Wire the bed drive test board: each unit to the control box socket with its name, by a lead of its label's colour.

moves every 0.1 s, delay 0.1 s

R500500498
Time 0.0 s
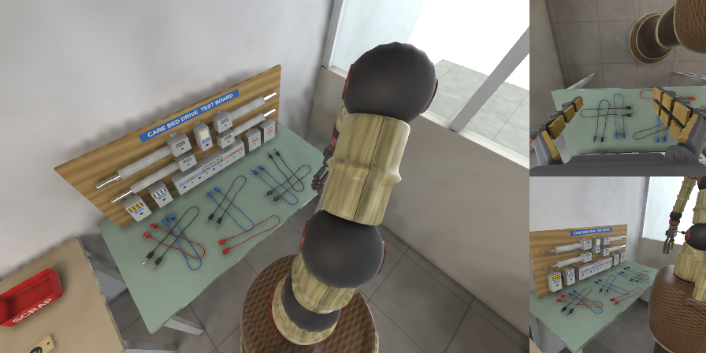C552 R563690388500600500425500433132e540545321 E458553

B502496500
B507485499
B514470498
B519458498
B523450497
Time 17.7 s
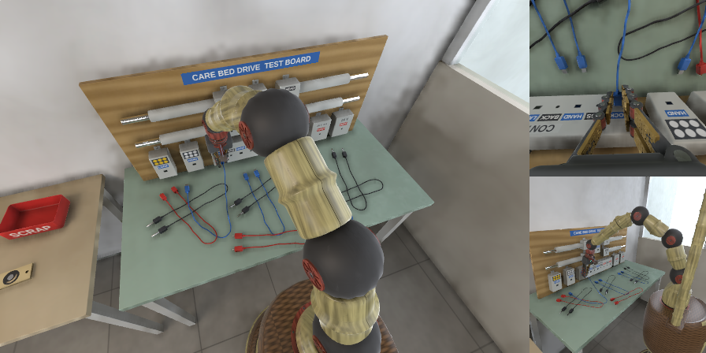C551 R454685418491596525405499468017e503561324 E481552

R497499511
R499498505
R501498499
R501498498
R501498498
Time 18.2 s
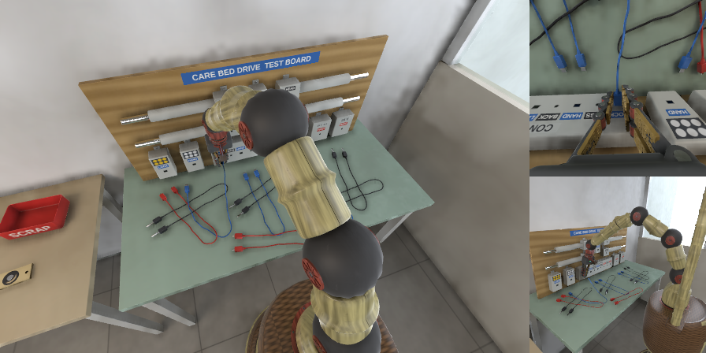C551 R454686418490596526405499468017e503562324 E481552

hold
hold
hold
R501498500501500500519
hold
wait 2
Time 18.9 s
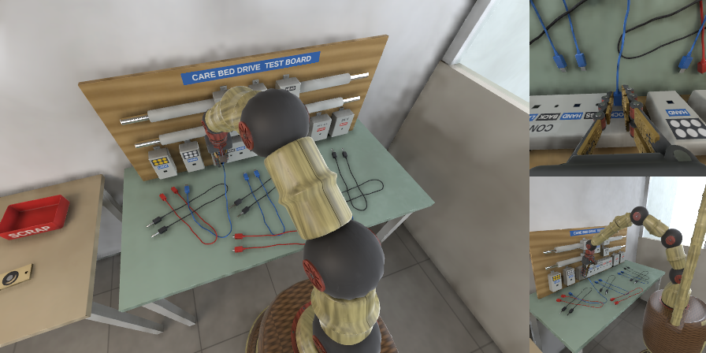C551 R454686417490596526405499468017e504561323 E481552

hold
hold
hold
hold
R503486492499500500500
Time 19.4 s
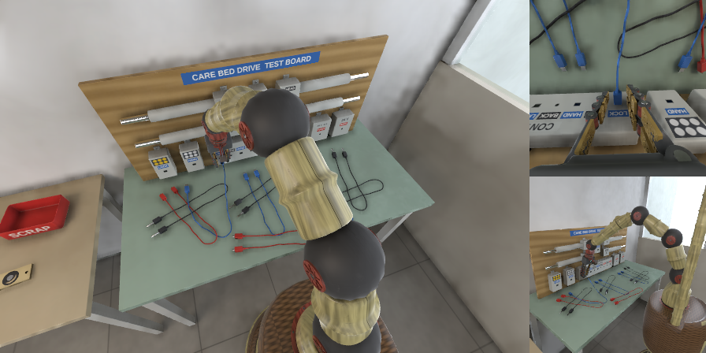C551 R454685417490596527405499468036e504561323 E481552

R504473484498501500500
R503471477
R498484471
R479494467499501499500
R459497464
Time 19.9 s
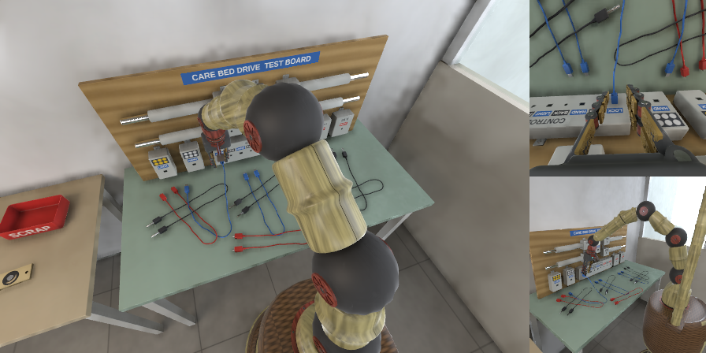C551 R454676408491596526405499469036e506554315 E481552

R445501463500502500500
R442506465
R444519471500501500500
R450531477499501500500
R464540487499501501500
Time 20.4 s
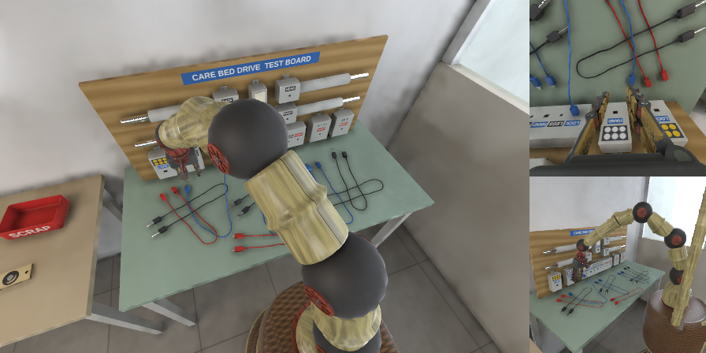C551 R426680391493596526404500472036e494556309 E481552

R479538496
R492524501
R499509501
hold
hold
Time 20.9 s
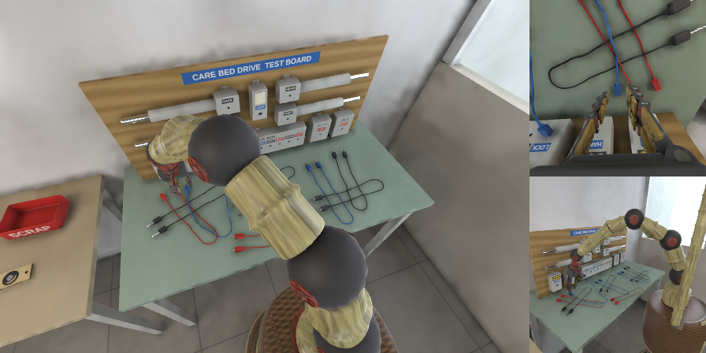C551 R418692389492596525404499472036e485565312 E481552

hold
R501510503500501500500
R501519505500502500500
R502525506500502500500
R501521505
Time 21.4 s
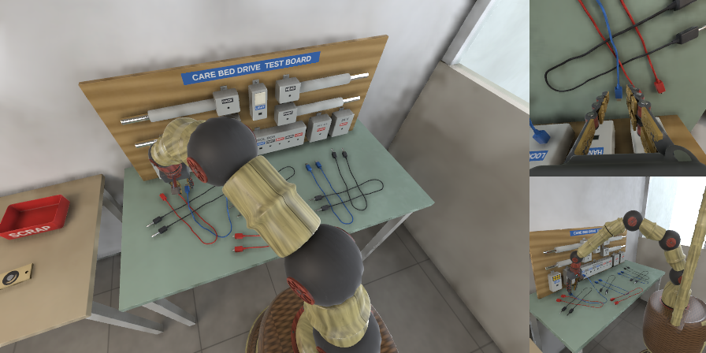C551 R418697391493597525403499474036e484567314 E481552

R500518504501501500500
R500515503
R500509502
hold
hold
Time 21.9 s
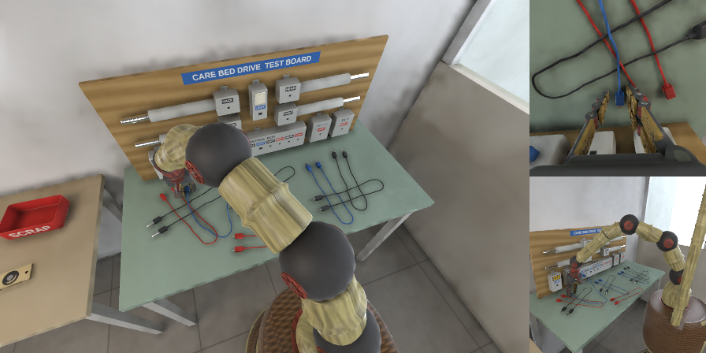C551 R418704393493596526403500475036e481572317 E481552

R501500499500500500464
hold
hold
hold
hold
hold
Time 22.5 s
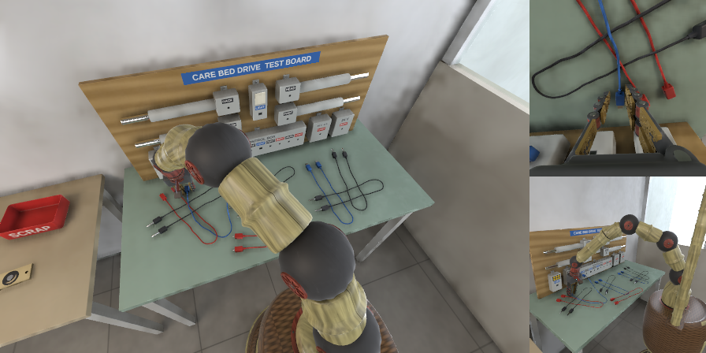C551 R418704393493596526403500475028e481573317 E481552

hold
hold
hold
hold
hold
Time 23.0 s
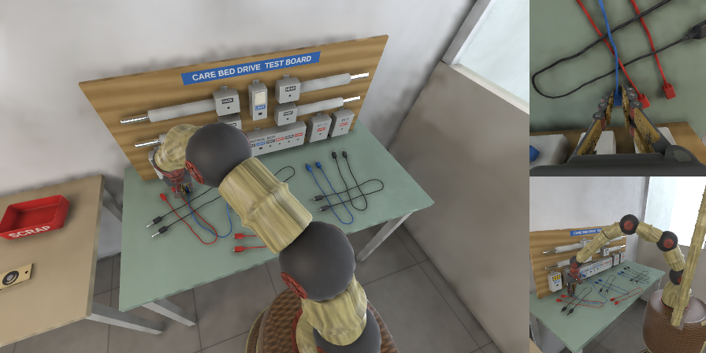C551 R418704393493596526403500475017e481573317 E481552

hold
R503486493500499500500
R504472486500497500500
R504460480500490501500
R505461477499483500500
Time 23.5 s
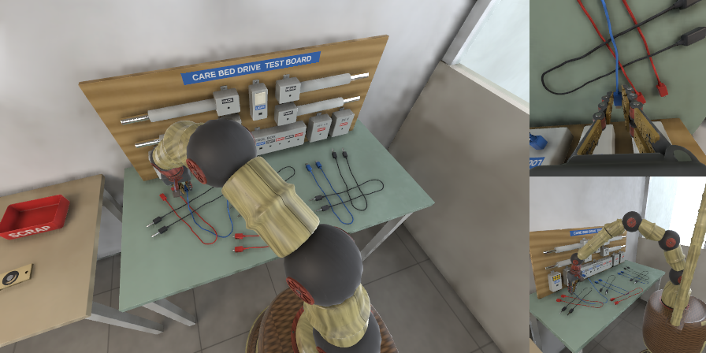C551 R418697389492596526404500472017e483568314 E481552

R504459473499474499500
R503459468499468499500
R502464463500465500500
R502472458499463500500
R500484452499463499500
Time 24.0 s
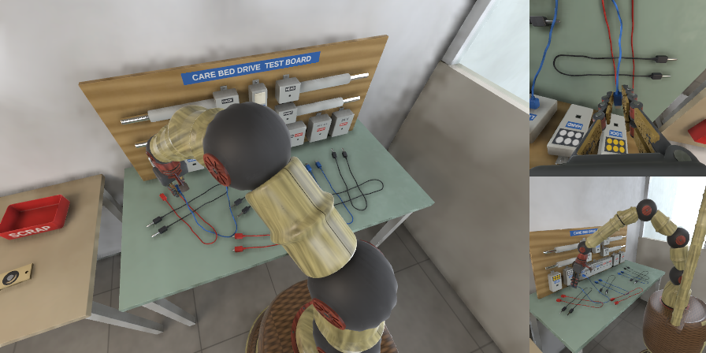C551 R419677374480596519430500429017e494553302 E481552

R498493448499463499500
R496504446499463499500
R495510446499464500500
R492517449499466500500
R490521453499468500500
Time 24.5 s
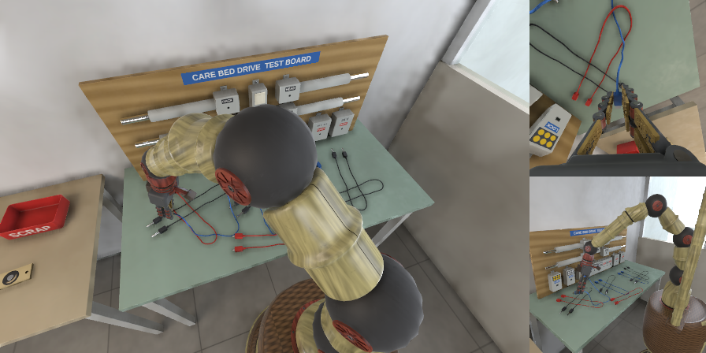C551 R417675351474596506480501402017e500547293 E481552

R487526459499472500500
R485530463499475500500
R484532467499477500500
R484532471499479501500
R486533475499482501500
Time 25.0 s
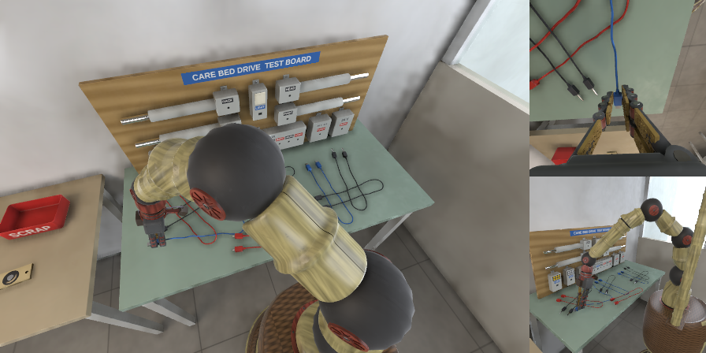C551 R409690329476597492531499405017e492552292 E481552

R488531481500486501500
R494528488500491500500
R498522495500496501519
R501513498
hold
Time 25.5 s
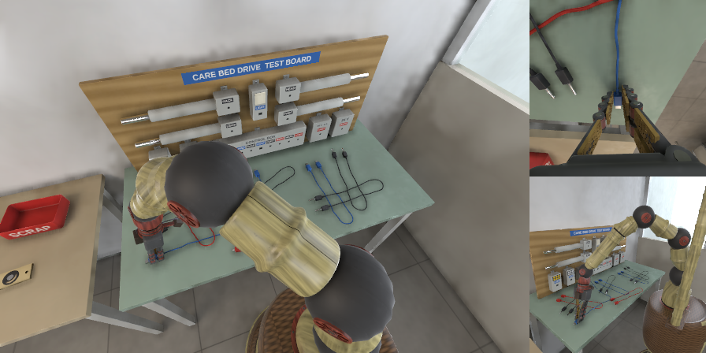C551 R405703322477596487547499412017e483561294 E481552

hold
R501500500
hold
hold
hold
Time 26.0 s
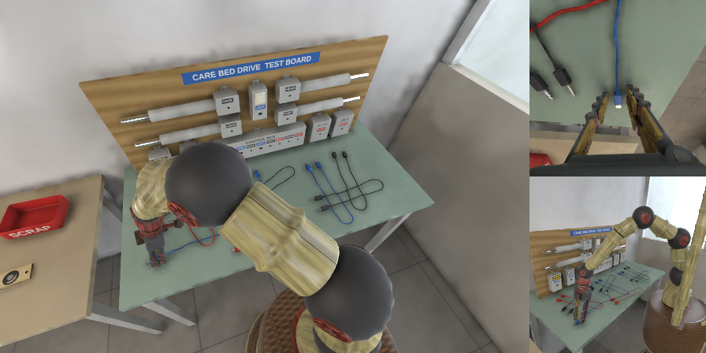C551 R405704322477596487547500412036e482561294 E481552

R501500499
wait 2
R506486503
R510471509500499500500
R509459523500496500500
R507461536500492499500
R504473550500490499500
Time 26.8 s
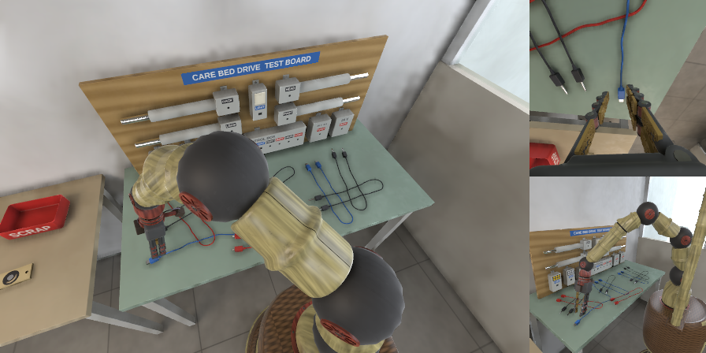C551 R407692329477596486551500414036e487557294 E481552

R505487555500490500500
R505498548500492500500
R503502535500494500500
R500512519501496500500
R498520509501497500500
